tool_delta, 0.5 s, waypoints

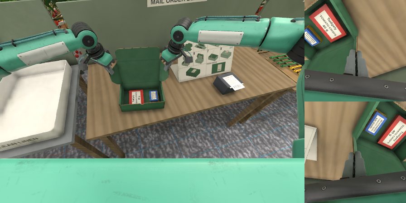R 78 435 517, -17 98 14, -73 -3 -69, 2. L -214 434 488, 15 97 18, -83 3 55, 2. Base. Head 0 55. Camera 640, 0 82 57, 100 0 0

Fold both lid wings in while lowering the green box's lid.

R504532504520490559498 L503468504480491441498 B500500500
